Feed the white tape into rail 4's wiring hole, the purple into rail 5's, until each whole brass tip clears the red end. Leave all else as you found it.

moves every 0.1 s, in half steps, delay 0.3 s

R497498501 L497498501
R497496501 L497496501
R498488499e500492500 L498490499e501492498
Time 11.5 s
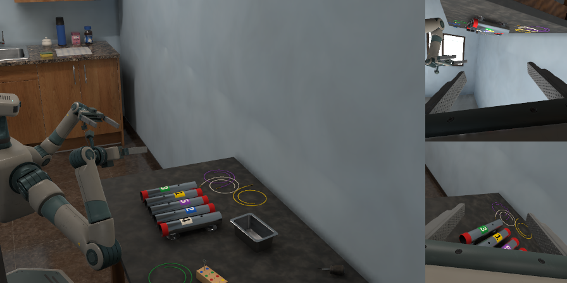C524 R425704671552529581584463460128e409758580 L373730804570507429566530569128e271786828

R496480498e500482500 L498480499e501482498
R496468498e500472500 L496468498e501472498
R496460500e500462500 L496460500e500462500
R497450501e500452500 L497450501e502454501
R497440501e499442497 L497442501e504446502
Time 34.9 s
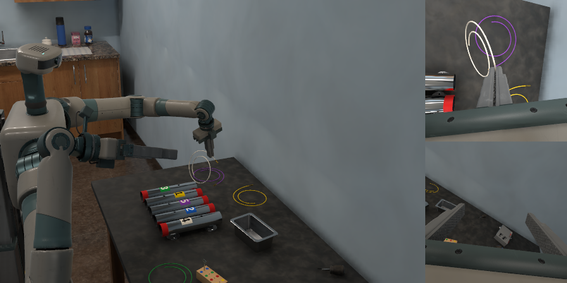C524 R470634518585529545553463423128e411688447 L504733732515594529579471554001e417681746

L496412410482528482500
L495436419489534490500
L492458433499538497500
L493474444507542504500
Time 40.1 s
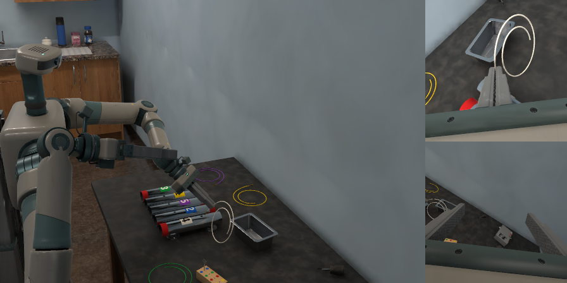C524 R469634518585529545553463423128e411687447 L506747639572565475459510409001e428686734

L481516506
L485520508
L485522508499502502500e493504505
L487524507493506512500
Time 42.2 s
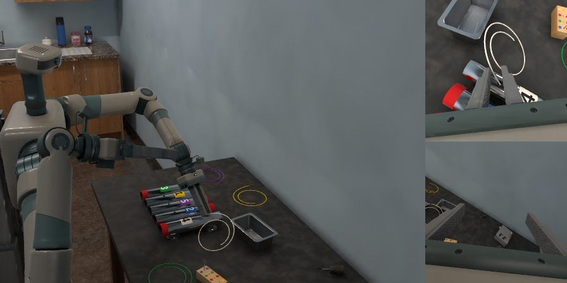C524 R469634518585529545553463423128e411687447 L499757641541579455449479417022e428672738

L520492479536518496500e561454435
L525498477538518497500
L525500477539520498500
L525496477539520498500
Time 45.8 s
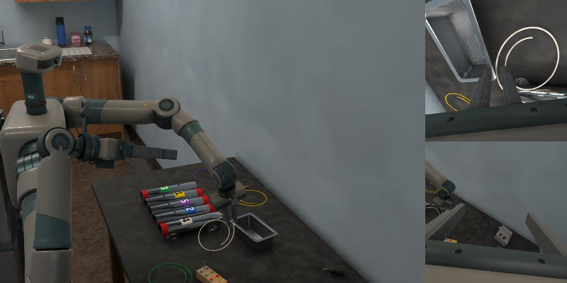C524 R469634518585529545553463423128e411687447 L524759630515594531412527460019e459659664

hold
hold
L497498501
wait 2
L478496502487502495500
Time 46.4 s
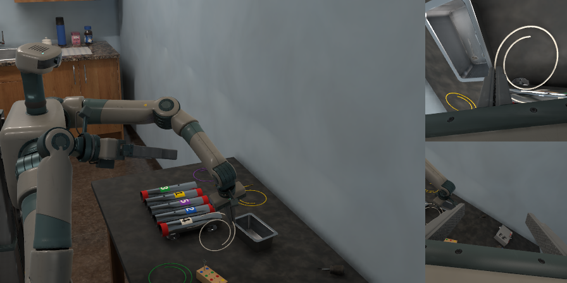C524 R469634518585529545553463423128e411687447 L524758630515594531413527460001e459659664

L459492501473502491500
L445488505462502487500
L443486509458500485500e476468632
L445490514457496482500e469480633
L446494517457494482500e463494630
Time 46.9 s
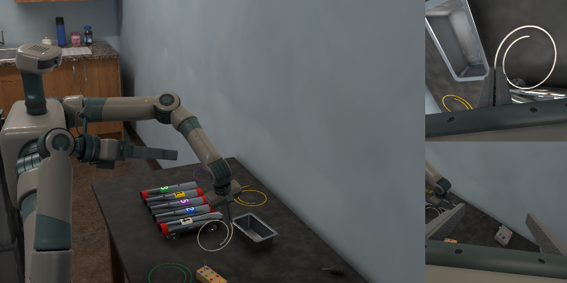C524 R469634518585529545553463423128e411687447 L519758630520596520413527458001e458655677

L450500519457492482500e457510629
L452504522457490482500e453522620
L456506524459486483500e450538612
Re498502499 L460506524461480484500e446554607
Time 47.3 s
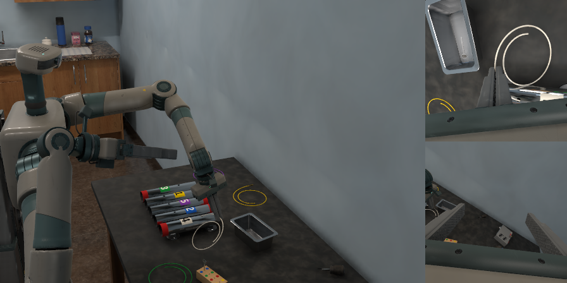C524 R469634518585529545553463423128e411687447 L510757633531595496418525449001e452652701

L466506525464474486500
L470510523470472489500
L480508517480480492500
L491504509491490495523
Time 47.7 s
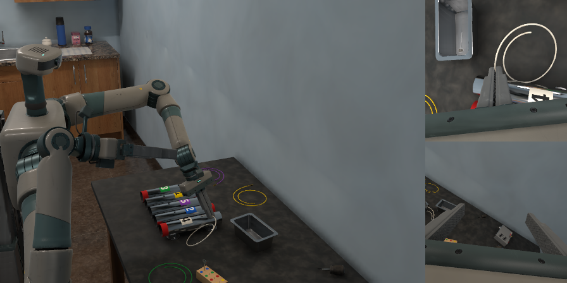C524 R469634518585529545553463423128e411687446 L503758637542588479427519434001e442660720

L496500503
hold
hold
hold
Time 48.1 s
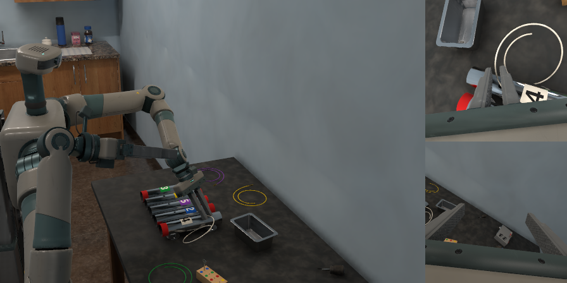C524 R469634518585529545553463423128e411687447 L501759639548584475434516427024e438667726

hold
L486478504503504499500
L478462502508508497496
L482462495516516495500
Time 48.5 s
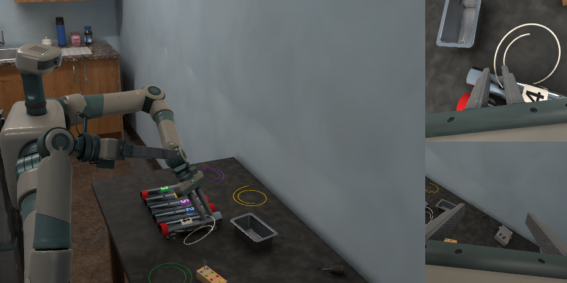C524 R469634518585529545553463423128e411687447 L501759639548584475434516427024e438667726

L492476485526524493500
L500490478531528493500
L505494473533530493500e541456435
L504496475532530494500e539458430
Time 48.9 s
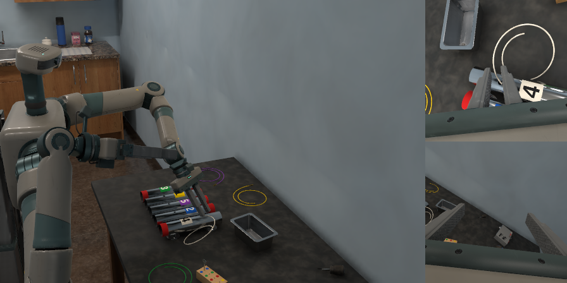C524 R469634518585529545553463423128e411687447 L498754638548585479429524434020e439661725

L502496474532530494500e537460429
L502496474531530496500e534462427
L505494473531530496500
L503496472533532497500
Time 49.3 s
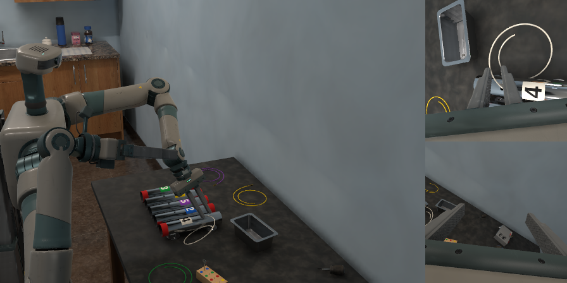C524 R469634518585529544553463423128e411687447 L499754633548587487419538455020e446654713

L503494472533532497500
L503496472532530499500
L504494475532530499500
L502496474533530502500
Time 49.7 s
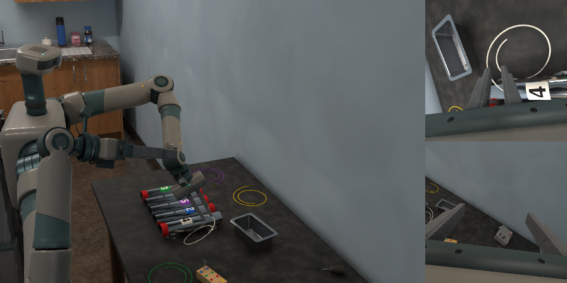C524 R469634518585529544553463423128e411687446 L500753628548588495413546480020e451647700

L503494472533532502500
L503494472532532503500
L503494472532532503500e510488429
L504494475531530505500e510502438
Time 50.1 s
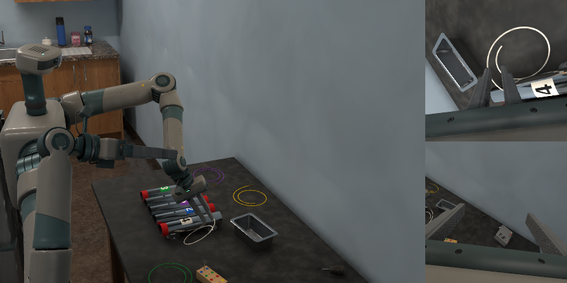C524 R469634518585529544553463423128e411687446 L501753623547588504412547506020e455642686

L502496474531530505500e509506439
L502496474531530505500e507500436
L502496474529530506500e506506442
L502494483520520504500e503506463
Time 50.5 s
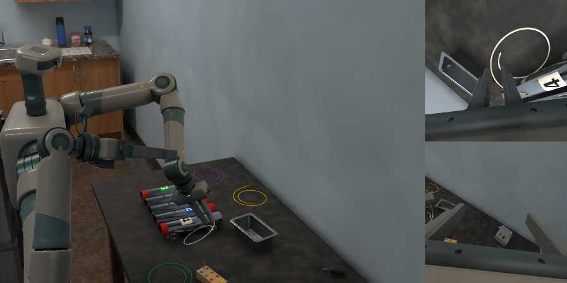C524 R469634518585529544553463423128e411687446 L503752618546588512414541532020e456640675

L499496493e503510486
Le502506492
hold
L497498501500500500500
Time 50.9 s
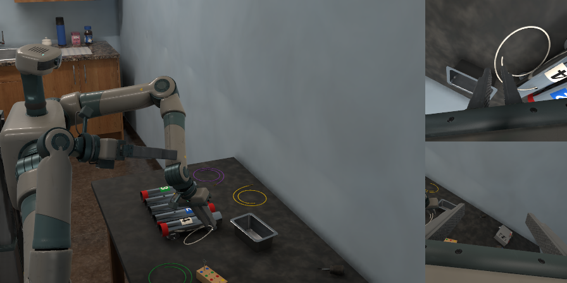C524 R469634518585529545553463423128e411687446 L503752614546587518419533548020e457640668

hold
hold
L504508502495500502500
L507518504489502503500
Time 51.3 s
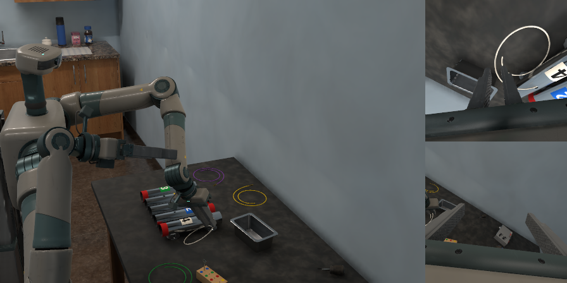C524 R469634518585529545553463423128e411687446 L503752614545587518419532548020e457640667

L512526507
L512528507
L509520505
hold
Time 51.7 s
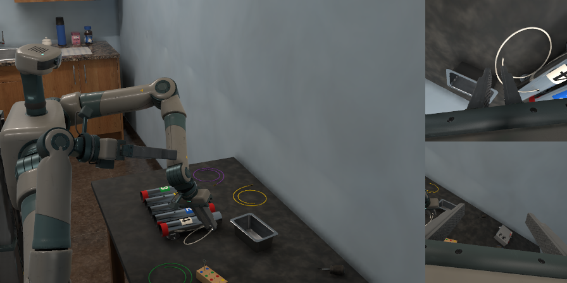C524 R469634518585529545553463423128e411687446 L505754615544589514418533548020e457643670

hold
hold
L496498503500500500480
hold
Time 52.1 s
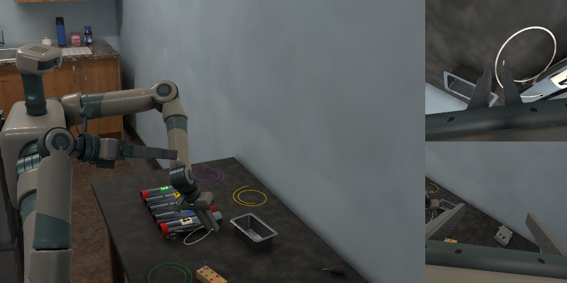C524 R469634518585529545553463423128e411687446 L506757615544589514419533548020e458645671

hold
hold
hold
hold
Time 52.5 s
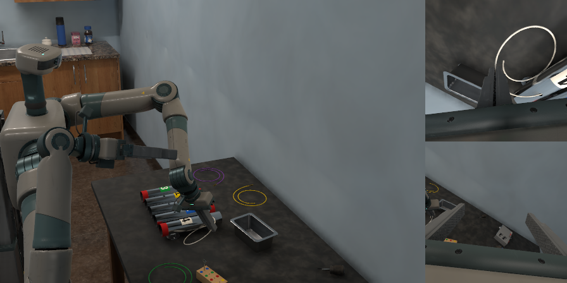C524 R469634518585529545553463423128e411687446 L506757615544589514418533548001e458645671

L497494510489490503500
L496492520480480508500
L496490529472472510500
L493490530470472509500
L493490530470470509500
L490494531470472509500
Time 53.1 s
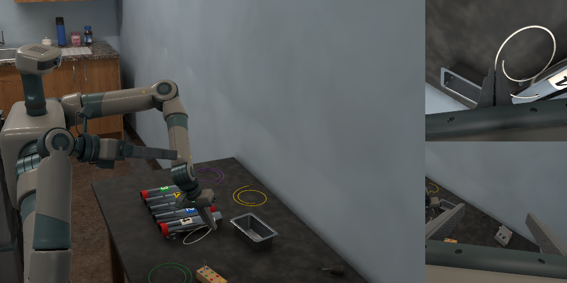C524 R469634518585529545553463423128e411687446 L506756618540591510413534536001e457646678

L490496531469470507500
L490498531470470505500e482514569
L490500533470470505500
L490500531471470503500
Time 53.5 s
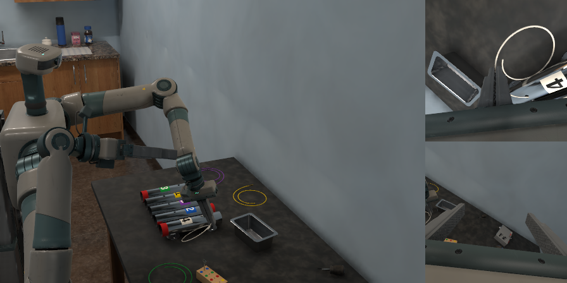C524 R469634518585529545553463423128e411687446 L505755623534594499407534514001e454648692

L490502533471468503500
L488504532474468502500
L488506532474466502500
L487508529475466500500
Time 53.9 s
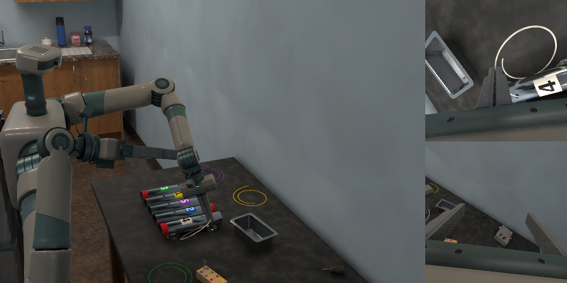C524 R469634518585529545553463423128e411687446 L503756628533594488406532490001e450651704

L489508530478466500500
L487510529479464500500
L487510529481464501500
L484514526483464502500
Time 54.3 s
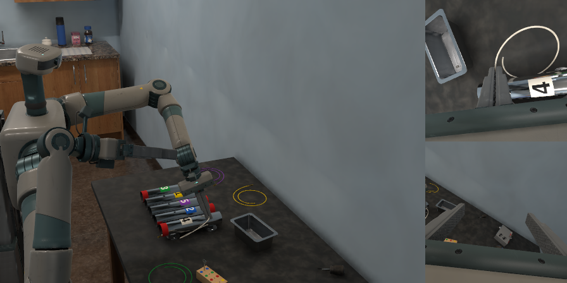C524 R469634518585529545553463423128e411687446 L501757633536591481410528465001e445657715

L491508518488476501500
L493504510494488499523
Le500498500
hold
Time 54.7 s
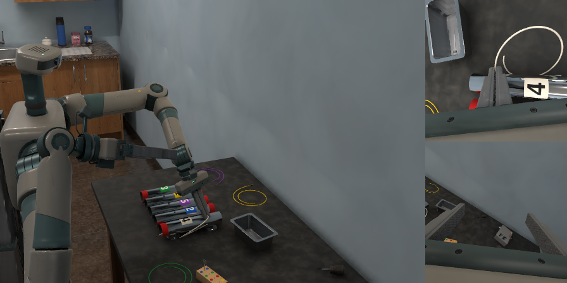C524 R469634518585529545553463423128e411687446 L499759638539590480420523445001e441664722

L499498502500500500500
hold
hold
hold
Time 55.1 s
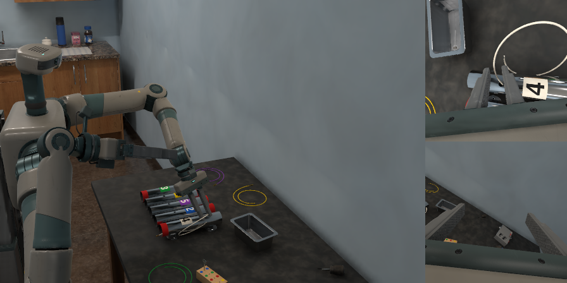C524 R469634518585529545553463423128e411687447 L499759638540589479421522444024e441663723

L486472506
L477446513
L481422524
L490416533
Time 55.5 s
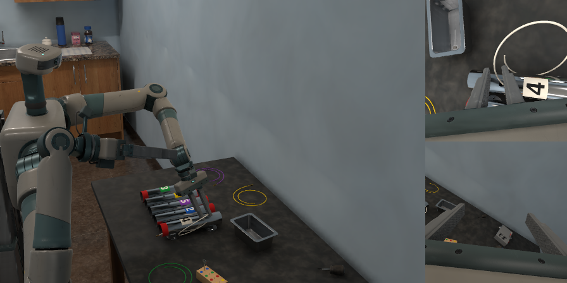C524 R469634518585529545553463423128e411687446 L499759638540589479420522444024e441663723

L504414540501496503500
L513418543503492504500e479436518
L516432542503482508500e489444503
L514446539503472511500e496450495
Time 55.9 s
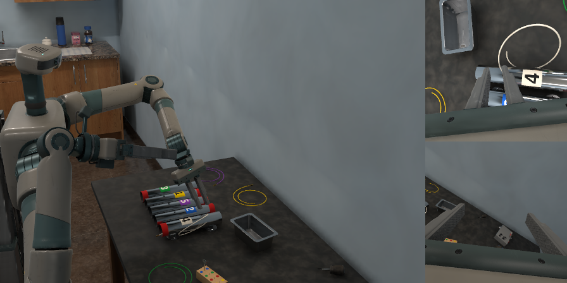C524 R469634518585529545553463423128e411687447 L497744643540589480421523443024e436653729

L512456538505464512500
L512458538505462512500
L512458538506462510500
L510462537506464510500
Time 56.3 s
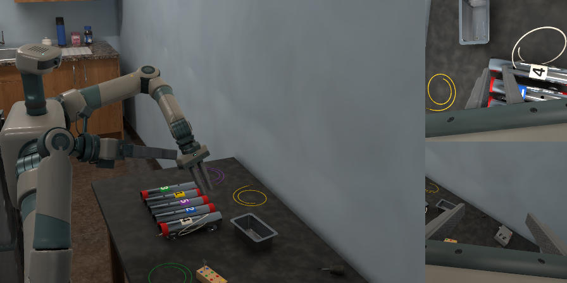C524 R469634518585529545553463423128e411687447 L500734650537592487429519432024e435644729

L505472525503474506500
L502486513
hold
hold
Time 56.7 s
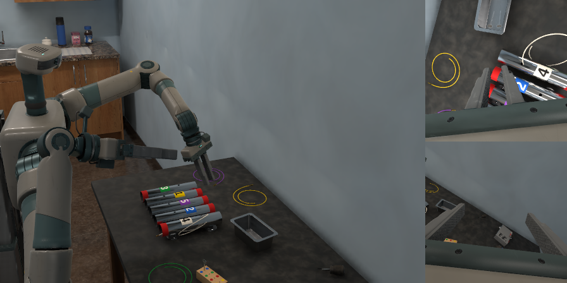C524 R469634518585529545553463423128e411687446 L502728656533594498444518419024e435639726

hold
B500501500
B504508500
B510522501
L498500508500500500500 B516535502
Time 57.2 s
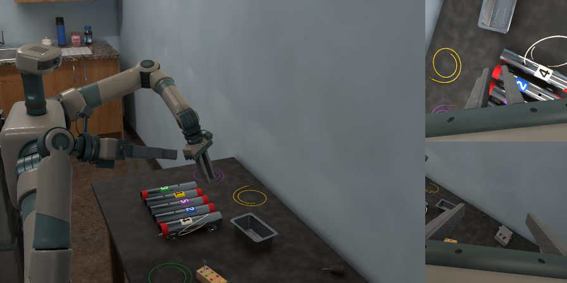C524 R469634518585529545553463423128e411687447 L502727657533594498445518418024e435638726

L501504516 B520544502
B522546502
B519541502
B514529502
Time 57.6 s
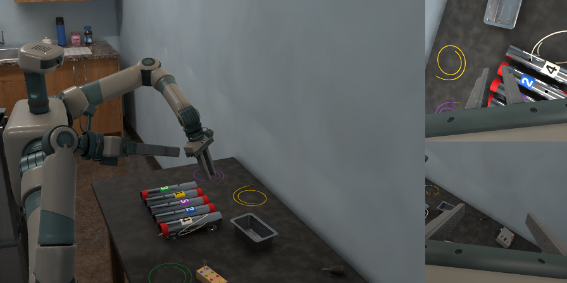C524 R472634529584529545553464424128e414686461 L505727668533594499446518418024e438639741

L494492486 B507514501
hold
hold
hold
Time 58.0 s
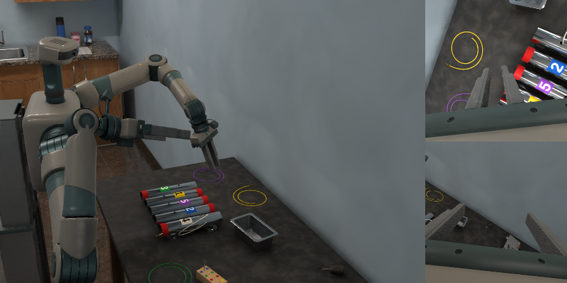C524 R477633550584530545554463424128e419688476 L508728689533594498446517418024e441638756

hold
hold
hold
hold
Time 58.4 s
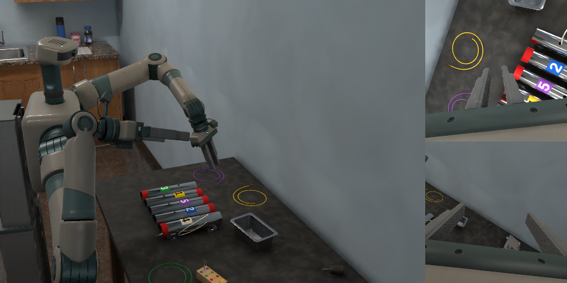C524 R476634546584529545554464424128e418687476 L508727686533594499446518418024e441638755

hold
hold
hold
hold
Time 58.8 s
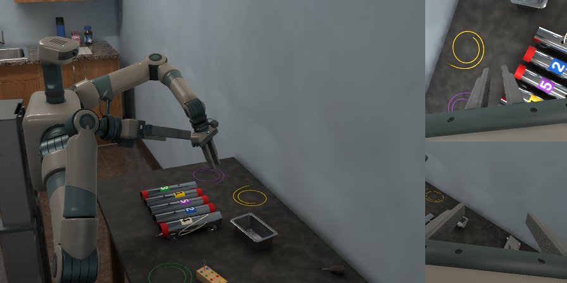C524 R476634548584529545554463424128e419687476 L508727687533594499446518418024e441638755

hold
L502504522496484500500
L507510542491470500500
L511516557489458499500
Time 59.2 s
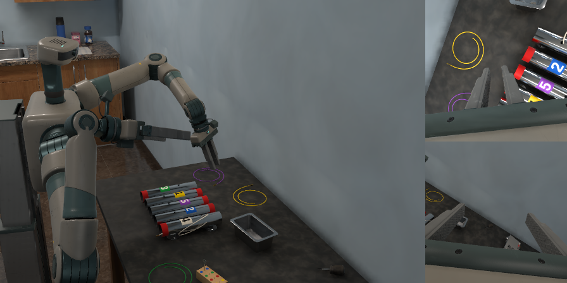C524 R476634548584529545554463424128e418687476 L508727687533594499446518418024e441638755

L510518562488456498500
L510518562488454498500
L510516562488454498500
L511516560488454498500e484516521
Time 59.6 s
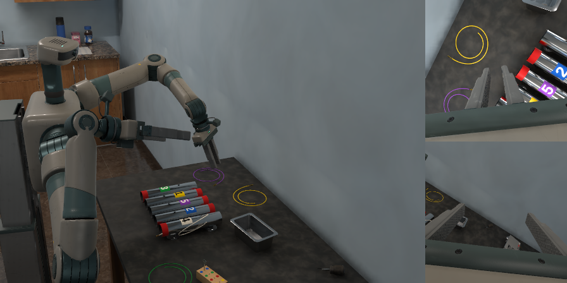C524 R476634548584529545554463424128e418687476 L510729694533594500462514409024e438642759

L510518559488456498500
L510516559488456498500
L510514559488456498500
L511512557488456496500
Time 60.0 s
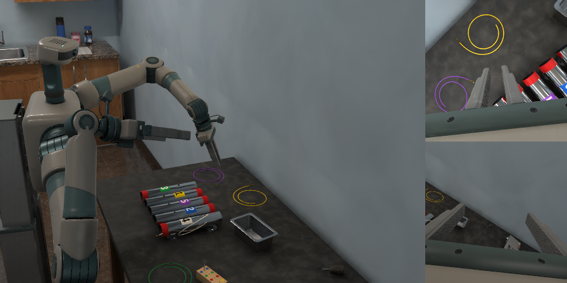C524 R476634548584529545554463424128e418687476 L512733704534594503489507401024e435645764

L511514557488454496500
L511514557488454496500e488514514
L511514557488456498500
L509514557488458501500
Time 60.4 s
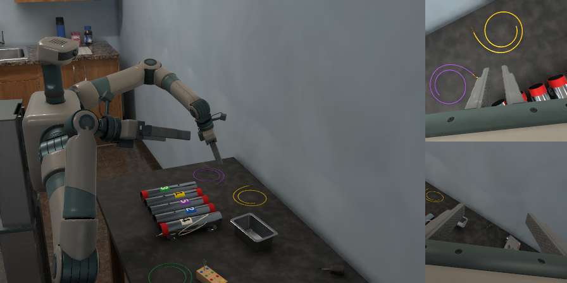C524 R476634548584529545554463424128e418687476 L514736715534594505517499401024e432648768

L507516556486458504496
L503516554485458510500
L503518551484460517500
L502518548486462522500
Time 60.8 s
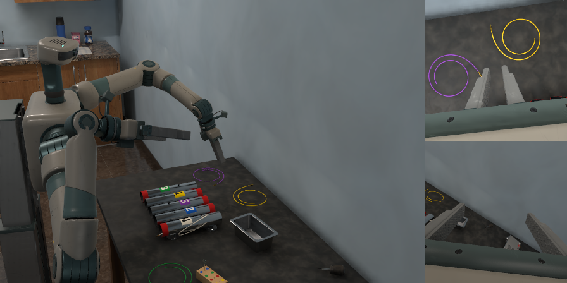C524 R476634548584529545554463424128e418687476 L517738724533594507543492410024e429651770

L503518547488462523500
L501518546488462523500
L500518543489462521500
L498518538491462522500e532514469
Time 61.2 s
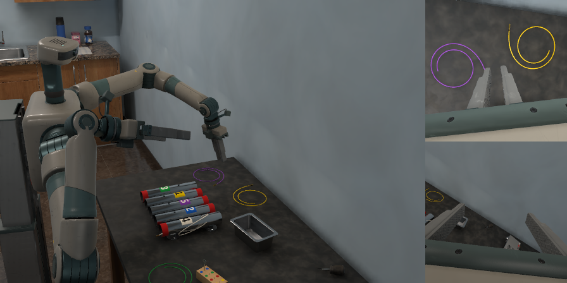C524 R476634548584529545554463424128e418687476 L517742734521598505564490424020e431654769

L498524533493464521500e536522465
L500548530496474516500e533536468
L500574530497486510500e522548475
L500564522501494503500e518540482
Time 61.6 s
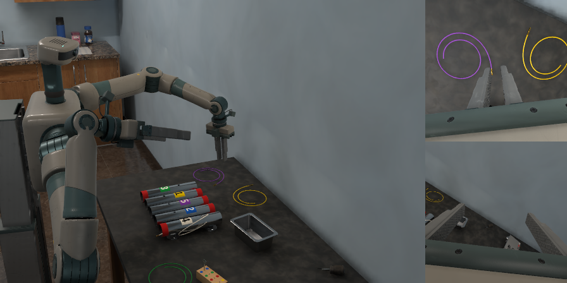C524 R476634548584529545554463424128e418687476 L518746741506600501581496442020e436657765

hold
L498508504501500498500
hold
hold
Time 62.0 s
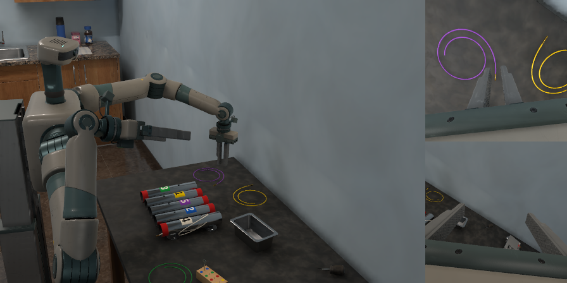C524 R477634548584529545554463424128e419687476 L518756745499600500587500450020e438664762

L498524499
L496548498
L494568499
L494568499
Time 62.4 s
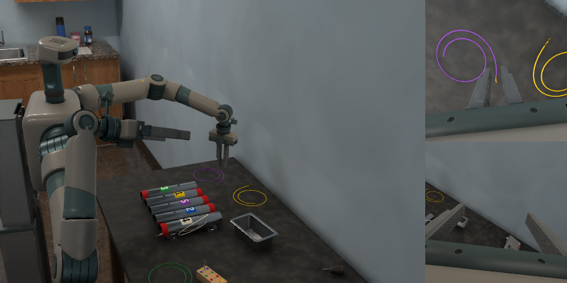C524 R476634548584529545554463424128e419688476 L518757745500600500587500450020e438665762

L494564499
L494556499
L496544500
L497534501
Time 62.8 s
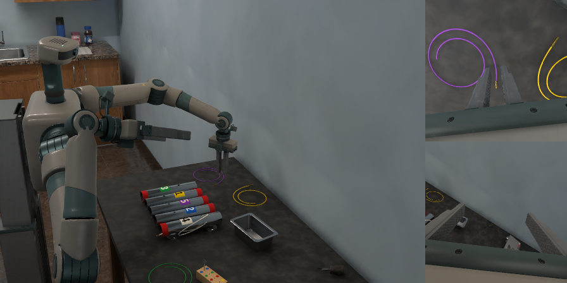C524 R476634548584529545554463424128e419688476 L518768745500600500587500450020e439672760

L497518501
L498508499
hold
hold
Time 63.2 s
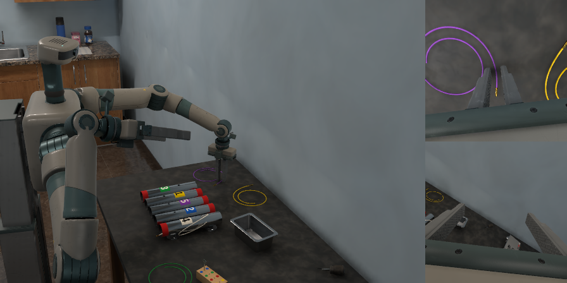C524 R476634548584529545554463424128e419687476 L517776745500600500587500450020e440676759

hold
L498500499500500500480
hold
hold
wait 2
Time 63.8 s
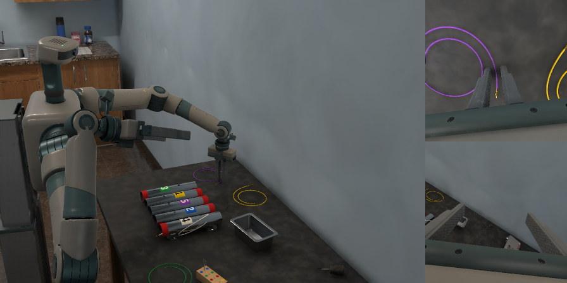C524 R476634548584529545554463424128e419688476 L518777745500600500587500450005e440677759

hold
L488458510e492470516
L480416517e481442533
L475380518e468424544
L470376514500502500500e468424540
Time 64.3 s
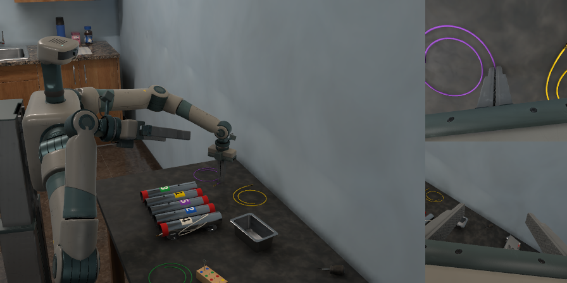C524 R476634548584529545554463424128e418688476 L517776745500600500587500450001e439675759

L474380502501512494500
L477388492505526487500
L478392482508534481500
L477394475509538478500
